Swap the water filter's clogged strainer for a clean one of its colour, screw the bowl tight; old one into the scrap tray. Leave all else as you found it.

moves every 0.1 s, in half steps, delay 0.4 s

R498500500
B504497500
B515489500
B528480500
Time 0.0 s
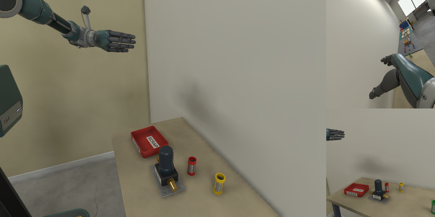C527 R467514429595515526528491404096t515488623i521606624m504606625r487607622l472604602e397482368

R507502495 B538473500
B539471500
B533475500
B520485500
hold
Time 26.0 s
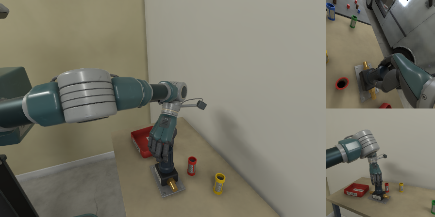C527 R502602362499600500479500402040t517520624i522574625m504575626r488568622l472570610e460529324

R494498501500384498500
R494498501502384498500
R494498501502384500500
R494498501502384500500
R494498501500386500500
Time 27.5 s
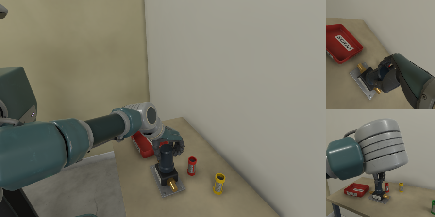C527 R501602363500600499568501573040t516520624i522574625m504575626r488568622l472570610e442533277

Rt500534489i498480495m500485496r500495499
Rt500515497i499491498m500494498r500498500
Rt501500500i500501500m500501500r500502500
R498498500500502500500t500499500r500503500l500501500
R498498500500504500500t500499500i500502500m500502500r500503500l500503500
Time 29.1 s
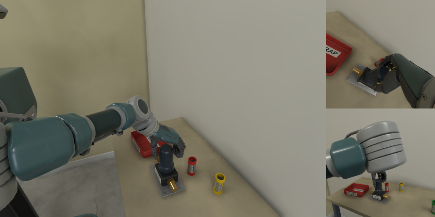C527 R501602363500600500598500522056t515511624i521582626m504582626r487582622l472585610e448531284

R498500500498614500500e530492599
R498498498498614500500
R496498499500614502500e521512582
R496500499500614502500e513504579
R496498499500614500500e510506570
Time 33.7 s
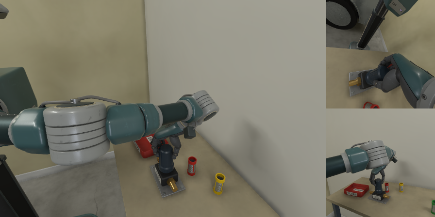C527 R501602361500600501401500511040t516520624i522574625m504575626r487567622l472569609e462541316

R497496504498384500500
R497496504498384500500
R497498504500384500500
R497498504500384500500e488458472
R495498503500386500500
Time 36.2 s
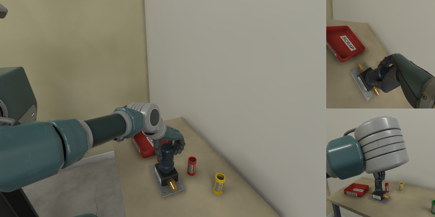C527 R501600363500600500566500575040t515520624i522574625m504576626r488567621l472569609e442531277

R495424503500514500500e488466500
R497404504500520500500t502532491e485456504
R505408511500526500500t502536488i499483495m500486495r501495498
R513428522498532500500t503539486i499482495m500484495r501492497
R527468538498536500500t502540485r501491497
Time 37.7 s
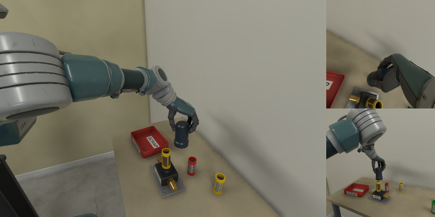C527 R518589384500600500599500517037t517520624i522568625m504575626r486569622l472569609e454517310

R503582508
R498562502t497534489i498487497m501485496r503492498
R496544501t496527492i498491497m501487496
R498524502
R498510502t497528492
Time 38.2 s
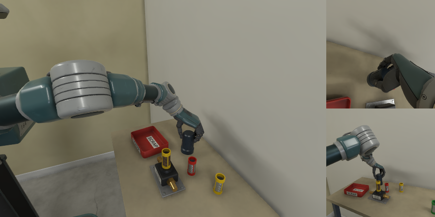C527 R525610392499600499600500497037t517520624i522568625m504575626r486569622l472569609e461531326

Rt499533490i499490498
Rt500537487i499488497m500486496r502491497
Rt501541485i499486496m500485496
R498500502500500500500
hold
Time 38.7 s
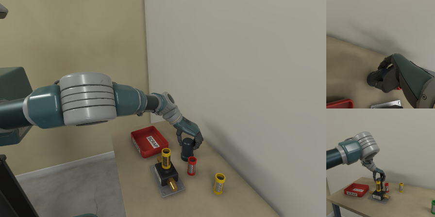C527 R525615392500600499600500497037t515519624i521568624m505575625r487569622l472569609e461534326

hold
hold
R498498502
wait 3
Rt500533490i499488497m500487497r502492498
R496502499t500513498i500496499m500495499r501497499
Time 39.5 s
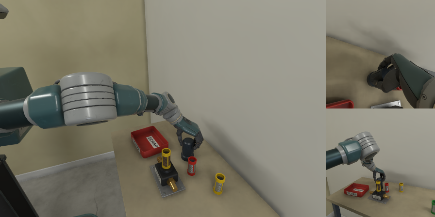C527 R526615392500600500600500497037t515520624i521568624m505575625r487570622l472569609e461534327

R494506499t500499500i500501500m500501500r500501500
Rt500499500m500501500r500501500l500502500
Rt500499500i499502500m500502500r500502500l500503500
Rt500499500i500502500m500502500r500502500l500503500
Rt500495499i500506500m500505499r500506500l500506500
Rt500491500i500511501m500508500r501512500l501511500
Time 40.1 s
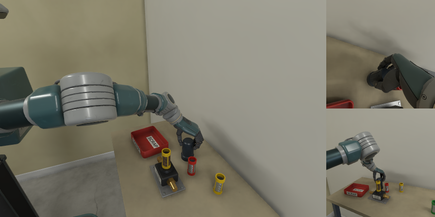C527 R525615392501600500600499497041t515517624i521569625m505577626r487571622l472569609e461534326

Rt500494500i500510501m499506500r501510500
Rt500498500m499501500
Rt500501500r500501500l500504500
Ri500501500
hold
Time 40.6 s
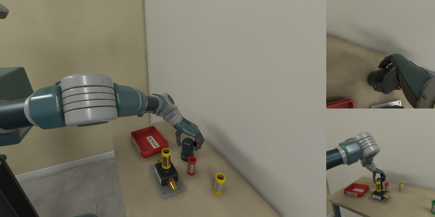C527 R525616392500600500600500497058t515509624i521580626m505584626r487583622l473581609e462534326

hold
R498494502
R496474501502504498500
R496450501507508497500
R491426495511516493500
R484414486514522490500
R471420476518526486500
R464434469520530485500
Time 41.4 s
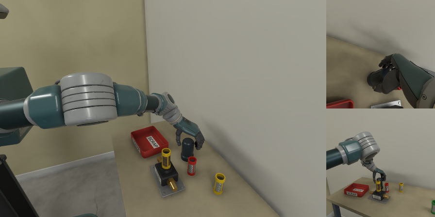C527 R525613392501600501600499495057t515510624i521582626m504583625r487584622l473585609e461532325

R459452464520532485500
R457462463520532485500
R455474463520532487500
R455480463520532487500
R455486463520532485500e486492468
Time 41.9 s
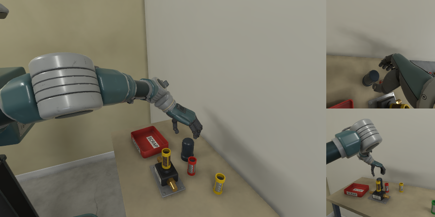C527 R520595387513598514596491474057t515510624i521582626m504583625r487584622l473585609e456522314

R455492463520532485500
R455496463520532485500
R455498463520532487500
R455500463520530487500
R455502463520530485500
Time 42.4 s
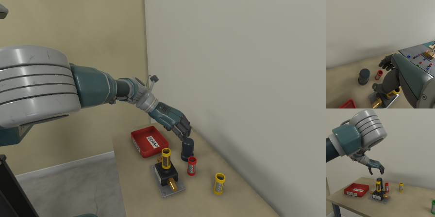C527 R510589378531592525583486446057t515510624i521582626m504583625r487584622l473585609e453519304

R454502465520532485500
R454502465520532485500
R456504465520532487500
R460506466520532487500
R475520474520530487500
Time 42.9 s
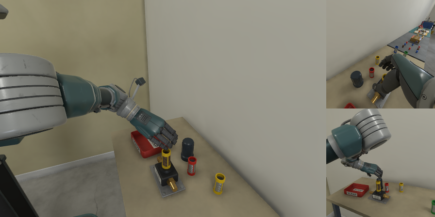C527 R500589368550581530564489424057t515510624i521582626m504583625r487584622l473585609e452522298

R494538483518528486500e518532515
R518552499511518492500
R537554511
R536546515500502500500
R527532512
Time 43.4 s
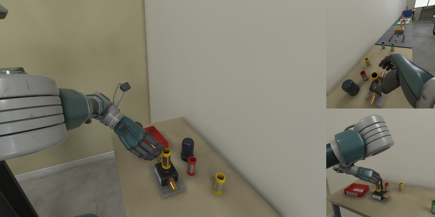C527 R492591360567569528540498409057t515510624i521582626m504583625r487584622l473585609e454528298

R513516508
hold
hold
R498498502
hold
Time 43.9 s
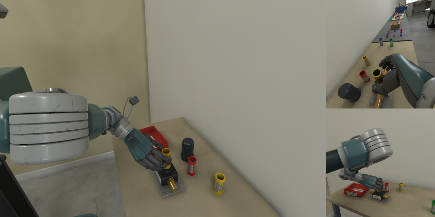C527 R500602362570566526535500406057t515510624i521582626m504583625r487584622l473585609e457534303

Rt500506500i500495500m500495500r500495500l500495500
hold
Ri500495500m500495500r500495500l500495500
Rt500504500i500494500m500495500r500495500l500495500
Rt500504500i500494500m500495500r500494500l500495500
Rt500504500i500494500m500495500r500494500l500495500
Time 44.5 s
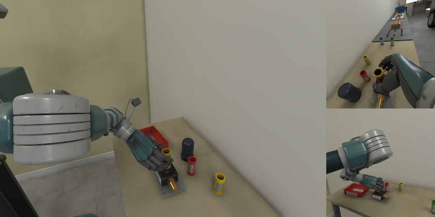C527 R500602362570566526535500406050t515514624i521579626m504579625r487580622l473581609e457534304

Rt500504500i500494500m500495500r500494500l500495500
Rt500504500i500494500m500495500r500494500l500495500
Rt500504500i500494500m500495500r500494500l500495500
Rt500504500i500494500m500495500r500494500l500495500
Rt500499500i500498500m500495500r500494500l500495500
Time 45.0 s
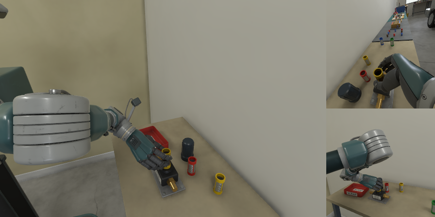C527 R500602362570566526535500406036t515520624i521570626m504572625r487571622l473573609e457534303

Rt500499500m500495500r500494500l500495500
Rt500504500i500496499m500500499r500495500l500494500
Rt501511498i500494498m500500499l500495500
Rt501516497i499491498m500498499
Rt501516496m500496499
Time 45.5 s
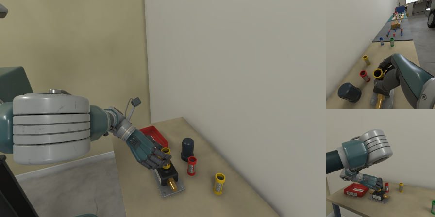C527 R500602362570566526535500406029t515521624i521565626m504565626r487562622l473565609e457534303

R498488502i499490497r500499500l500499500
R498466502i500488497m500495499
R492450515500496498500m500494498
R482448542500490498500m500495498
R474464571500482500500
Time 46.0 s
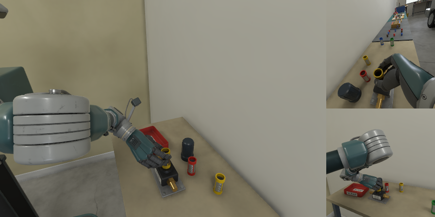C527 R500602362570566526535500406026t515525624i521565626m504566625r487559622l473560609e457534303

R469486590500478500500
R466504598500476500500e514498569
R465512602500474500500e514502573
R463512602500474500500e512504572
R463512602500474500500
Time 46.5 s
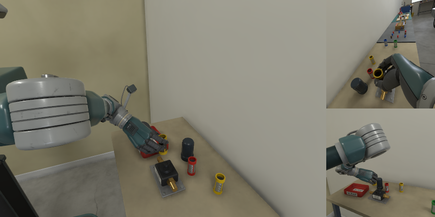C527 R496593374567566533544500410026t515524624i522564626m504565625r487558622l473560609e458529309

R463512600500474500500
R466512598500474500500
R469514589500476500500
R473522573500482500500
R481528550500486500500
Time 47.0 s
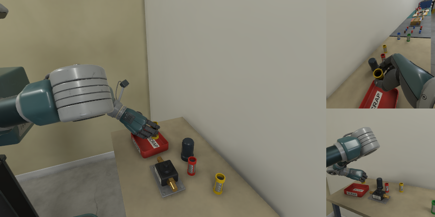C527 R487596400558566547563500422026t515524624i522564626m504565625r487558622l473560609e461530328

R488532527
R495526509
hold
hold
hold
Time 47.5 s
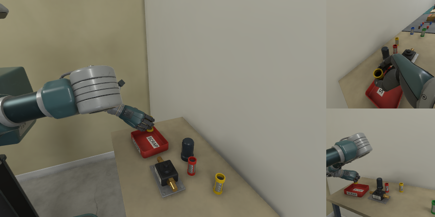C527 R482602416551566555573500432026t515524624i522564626m504565625r487558622l473560609e461535340

R498518500
R500538500502500502500
R500554500
R500552500502500502500t503515497
R500544500500500502500
R500532500500500502500
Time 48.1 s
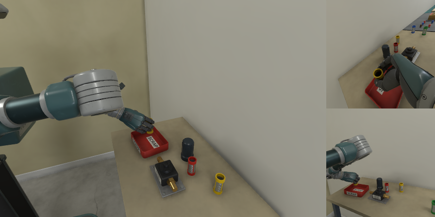C527 R482606416551566555573500432026t515524624i522564626m504565625r487558622l473560609e462538341

R498516500
hold
hold
R498500502
hold
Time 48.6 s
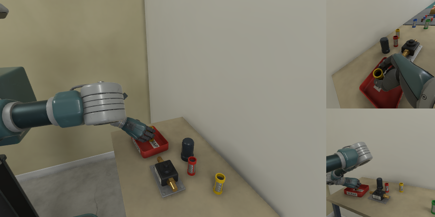C527 R483617416549567556573502432026t516524624i522564626m504565625r487558622l473560609e462545342

Rt500508499i499494499m500498500
Rt499500500i500500501m500500501
Rt500499500i500501500m500501500r500501500l500501500
Rt500499499i500501499m500502499r500502500l500502500
Rt500498500i500502499m500502499r500503500l500503500
Rt500498500i500503500m500503500r500504500l500504500
Rt500493500i500511499m500508500r500512500l500510500
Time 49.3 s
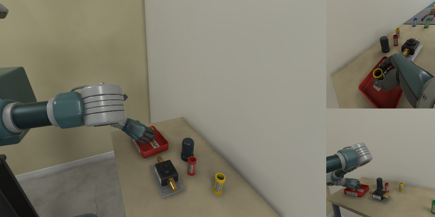C527 R483617416549567556573502432028t515523625i522565627m504566626r487558622l473560609e462545342

Rt500490500i500515499m500512500r500517500l499515501
Rt500493500i499511499l500515500
Rt500498500r500510499l500511499
hold
hold
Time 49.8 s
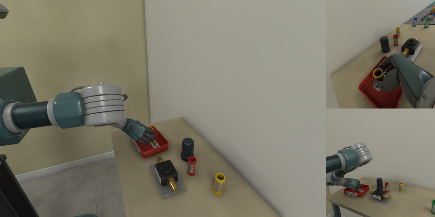C527 R483617416549567555573502432040t515517624i522573626m504573625r487568622l472569609e462545342

Rr500501500l500501500
hold
hold
R498496500
R493484495500502500500
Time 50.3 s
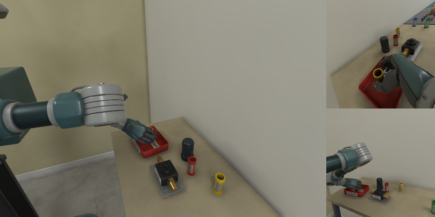C527 R483617416549567556573502432052t515513624i521581625m504580625r487581621l472583609e462545342

R485464490500508498500
R483442475500514498500
R488426460501520496500e497456477
R509430439503522496500e496454459
R535450422501520496500e497464437
R561470414501520496500
R571484411500518498500
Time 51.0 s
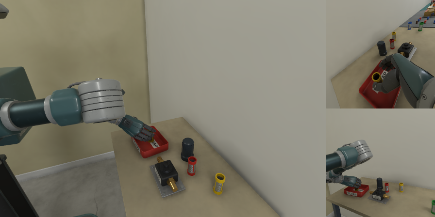C527 R481607411555566551567502426052t515513624i521581625m504580625r487581621l472583609e462539339

R571490411500516498500
R569492411501516496500
R569496411501518496500
R571498413501518496500
R573504411500518498500
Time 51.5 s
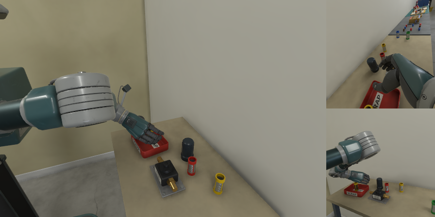C527 R495599389564564542555501416052t515513624i521581625m504580625r487581621l472583609e461533320

R571508411501516496500e486504445
R569514413501516496500
R568518417501516496500
R564522422500516498500
R554520431500514498500
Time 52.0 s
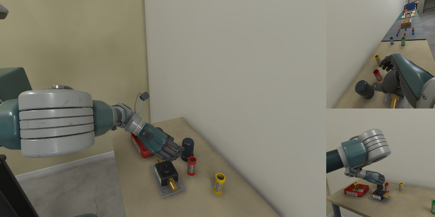C527 R514599366571562533542500409052t515513624i521581625m504580625r487581621l472583609e457533303

R542516445500510498500
R530512460500508498500
R518506476
hold
hold
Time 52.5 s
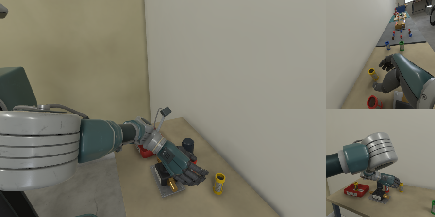C527 R529604347576561524530500405052t515513624i521581625m504580625r487581621l472583609e455537295

hold
hold
R511510506t500502500i500499500r500497500l500497500
R525524510t500506500i500497500m500499500
R538538514t500502500i500498500m500498500r500498500
R542542514t500503500i500498500m500499500r500499500
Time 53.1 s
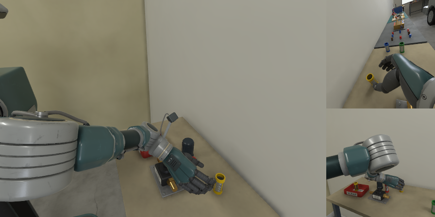C527 R532605344577560523529500404052t515513624i521581625m504580625r487581621l472583609e455538295

R541540512500502500500t500508499i500495500m500497500
R535534511t500501500i500499500m501500500e515524538
R527526510t500497500m500499500
R519518507
R510508503
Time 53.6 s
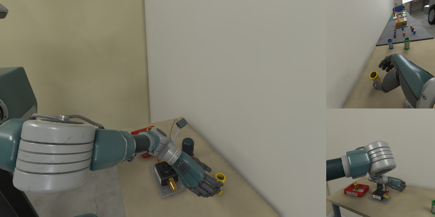C527 R541614346577560523528500404044t515519624i521577625m504578625r487578621l472580609e458545302

hold
hold
hold
Rt500505500i500495500m500495500r500495500l500494500
hold
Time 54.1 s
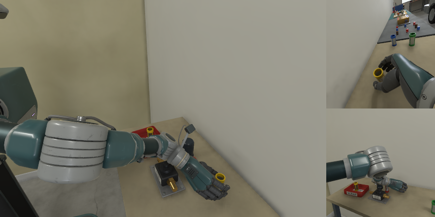C527 R546618347577560523528500404046t515516624i521577625m504577625r487578621l472580609e460547307

Ri500495500m500495500r500495500l500494500
Rt500504500i500495500m500495500r500495500l500494500
Ri500495500m500495500r500495500l500494500
Rt500503500i500495500m500495500r500495500l500495500
Rt499504500i500495500m500495500r500495500l500495500
Ri500495500m500495500r500495500l500495500
Rt500499500i500495500m500501500r500495500l501495500
